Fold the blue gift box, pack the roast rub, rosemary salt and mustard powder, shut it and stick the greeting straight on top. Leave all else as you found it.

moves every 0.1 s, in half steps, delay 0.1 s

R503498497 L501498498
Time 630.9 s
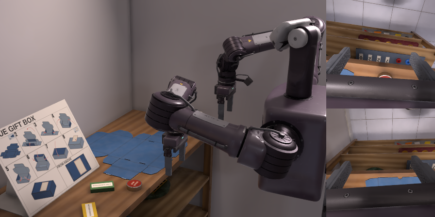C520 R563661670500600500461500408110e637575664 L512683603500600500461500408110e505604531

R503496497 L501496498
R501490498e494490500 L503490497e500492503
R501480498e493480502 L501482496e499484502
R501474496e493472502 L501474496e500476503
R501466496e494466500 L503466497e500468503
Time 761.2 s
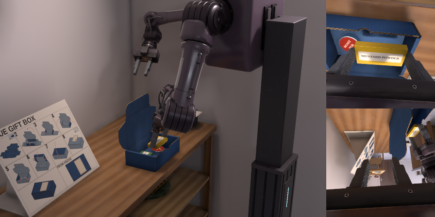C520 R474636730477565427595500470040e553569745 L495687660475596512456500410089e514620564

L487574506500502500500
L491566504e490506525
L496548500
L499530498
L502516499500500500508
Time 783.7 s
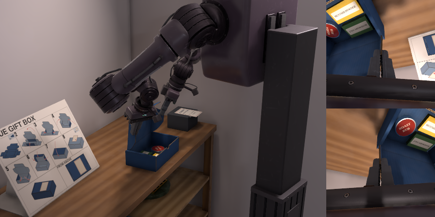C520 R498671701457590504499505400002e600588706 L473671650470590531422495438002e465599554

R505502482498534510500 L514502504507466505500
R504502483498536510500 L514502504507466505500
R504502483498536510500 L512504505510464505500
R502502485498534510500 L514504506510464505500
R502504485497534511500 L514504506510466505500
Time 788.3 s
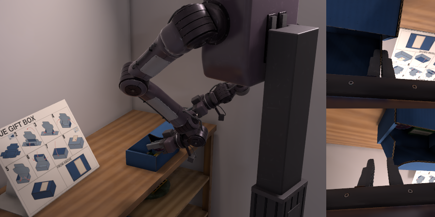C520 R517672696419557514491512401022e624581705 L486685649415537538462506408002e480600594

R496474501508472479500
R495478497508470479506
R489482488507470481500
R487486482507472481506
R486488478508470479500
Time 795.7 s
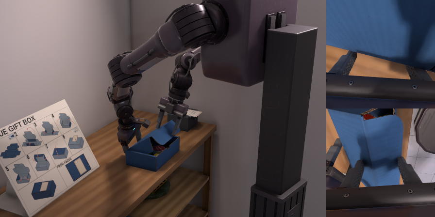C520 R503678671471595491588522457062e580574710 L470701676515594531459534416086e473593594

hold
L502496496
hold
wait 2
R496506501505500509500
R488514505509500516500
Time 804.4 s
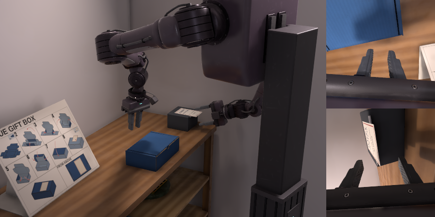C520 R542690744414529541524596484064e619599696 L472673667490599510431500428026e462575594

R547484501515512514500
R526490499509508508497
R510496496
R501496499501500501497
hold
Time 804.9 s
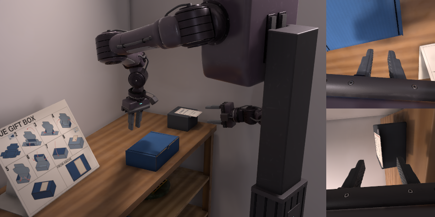C520 R551688745415517550515598491055e621605689 L472673667490599510431500428026e462575594

R499498496500500500497
hold
R500498497500500500497
hold
R500496497500500500497
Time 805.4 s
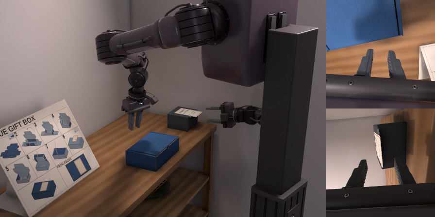C520 R551688745415517550515599491049e621606689 L472673667490599510431500428026e462575594

hold
R500498497500500500497
hold
R491498502500500500477
R477500510e473508500
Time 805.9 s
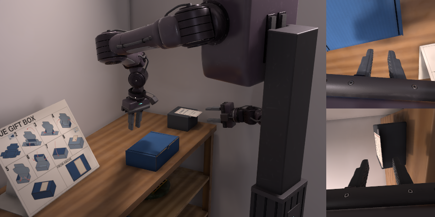C520 R551688745415517550515598491036e621606689 L472673667490599510431500428026e462575594

R464504516
R453506520
R456506520
R468502515
R483498507500502500480
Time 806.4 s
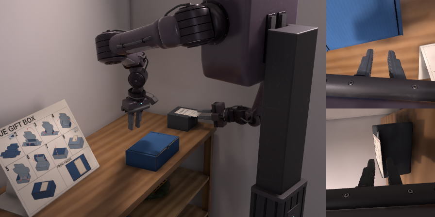C520 R540690751415517550515599491020e612610687 L471673667490599509431500428026e462575594

hold
R501494499
R501492499
hold
R500496497
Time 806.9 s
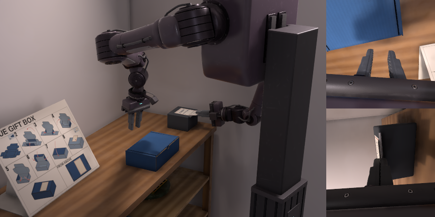C520 R539689751415517550515599491000e610610687 L472673667490599510431500428026e462575594

hold
hold
hold
hold
R499496496
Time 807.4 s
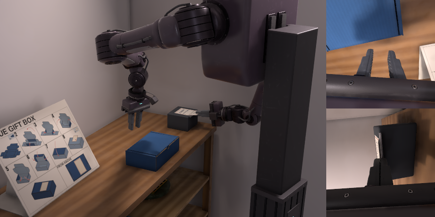C520 R539689751415517550515599491000e611609688 L472673667490599510431500428026e462575594

R499494496
hold
hold
hold
R499490496
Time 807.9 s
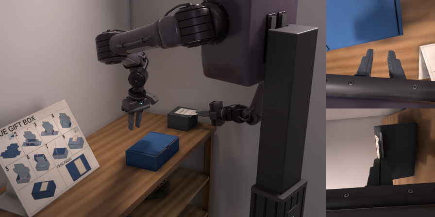C520 R539688751415517550515599491000e611609688 L472673667490599510431500428026e462575594

R499482496
R499470496
R499458496
R500448494
R497446487
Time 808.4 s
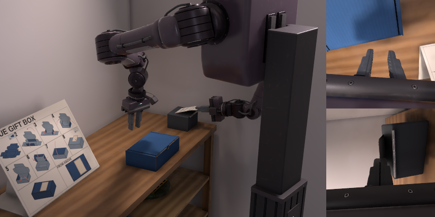C520 R539681751415517550515598491000e616602694 L472673667490599510431500428026e462575594

R488456468
R475468447500498500500e506474516
R466482429
R460494415
R457500407
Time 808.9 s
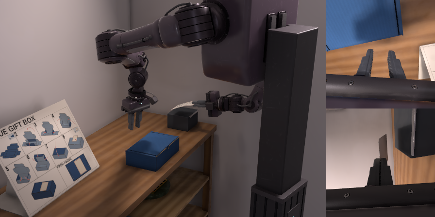C520 R533673738415518550515598491000e622593699 L471673667490599509431500428026e462575594

R455498407
R456498405500498500500e475524490
R457498407e471526488
R456500408e471532483
R457502407e472536477
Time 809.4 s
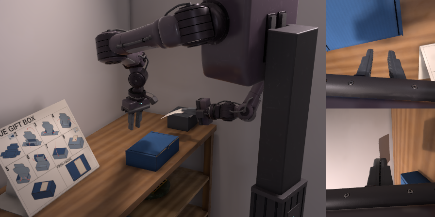C520 R520673714415518549515598491000e617599696 L472673667490599510431500428026e462575594

R456498408e468536473
R456498408501498501500e465536470
R457500407e462538467
R459500408
R458500414
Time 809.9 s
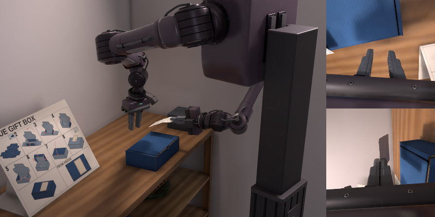C520 R508674689414517549515599491000e609609688 L472673667490599510431500428026e462575594

R462498421e479534452
R474500440e488526460
R484500461
R491498481
hold
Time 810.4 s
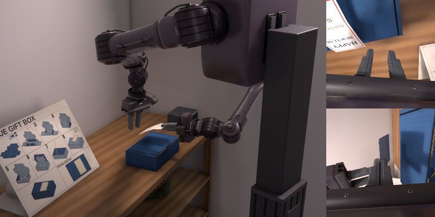C520 R499674673414517549515599492000e603617677 L471673667490599510431500428026e462575594

hold
hold
hold
hold
R503500497
hold
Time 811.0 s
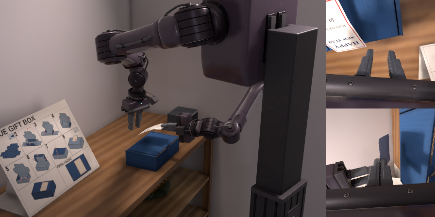C520 R499674673414517549515599491000e602617677 L472673667490599510431500428026e462575594

hold
hold
R503510500 L509504510
R504522502 L518512524e522506531
R505528503 L522514528e526504536
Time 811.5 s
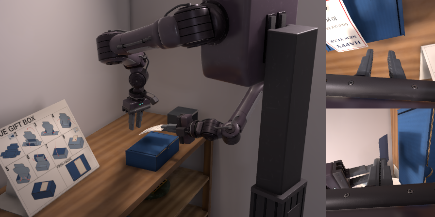C520 R500676673414517549515599492000e602618676 L473675670490599509431500428026e465576597

R505526503 L522512528
R504524499499498499500 L521512527
R504522496 L521512527500498500500
R506520495501500499500 L521512527
R507522493 L523514525
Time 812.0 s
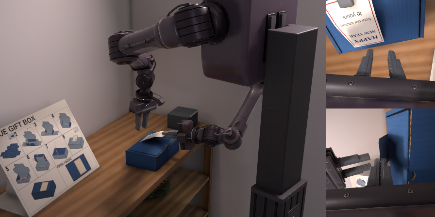C520 R501683673414518548515598491000e602619673 L478678677490599509431500427026e471578604

R506520495 L521514527
R507520496 L520514525
R504520496 L515526514
R503518497 L510540499
L505542493
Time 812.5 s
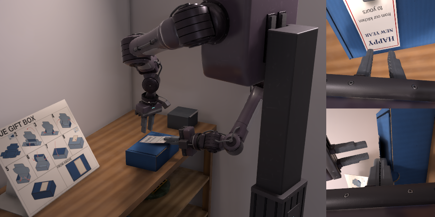C520 R502689673414517548515598492000e600621669 L483684683490599509431500427026e480581611

R502502496 L502536496
L500526497
L502516496
L502508496
hold
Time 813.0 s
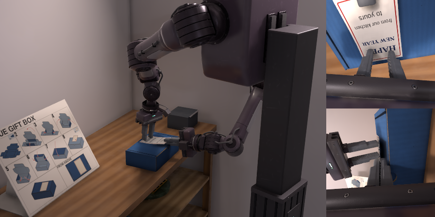C520 R502690673414517548515598492000e600622667 L484692683490599509431500427026e485586612

hold
hold
R500496497499500501514
R500492497
R500490497
R502490496
